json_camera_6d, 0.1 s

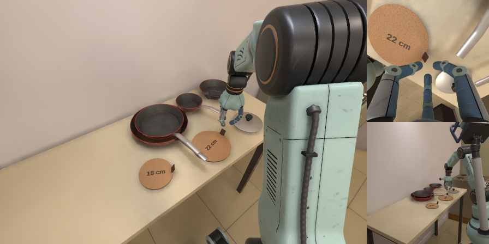R 181 -5 711, 0 72 70, 68 -51 53, 26, tips 0 -21 146, 18 11 147, -18 10 147. Base. Camera 571, 0 -72 -69
{"arm": {"position": [0.181, -0.005, 0.711], "rotation": [-0.730, -0.477, 0.490, 0.684, -0.506, 0.526], "gripper": 0.026, "thumb": [0.000, -0.021, 0.146], "index": [0.018, 0.011, 0.147], "middle": [-0.018, 0.010, 0.147]}, "base": [0.000, 0.000, 0.000]}

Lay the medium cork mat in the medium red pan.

{"arm": {"position": [0.179, 0.019, 0.731], "rotation": [-0.728, -0.479, 0.491, 0.686, -0.505, 0.524], "gripper": 0.027, "thumb": [0.000, -0.022, 0.146], "index": [0.019, 0.011, 0.147], "middle": [-0.018, 0.010, 0.147]}, "base": [0.000, 0.000, 0.000]}
